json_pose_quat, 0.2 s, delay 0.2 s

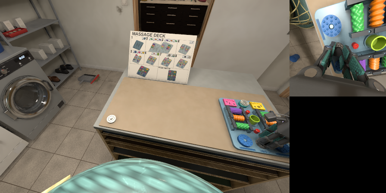R 492 -377 61, 0 -1 -100, 94 -35 1, 23. Camera 126 26 541, 65 23 -73, 34 -94 0
{"arm": {"position": [0.492, -0.377, 0.061], "rotation": [0.003, 0.823, 0.568, 0.000], "gripper": 0.023}}

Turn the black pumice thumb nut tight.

{"arm": {"position": [0.492, -0.377, 0.063], "rotation": [0.003, 0.824, 0.567, 0.005], "gripper": 0.034}}
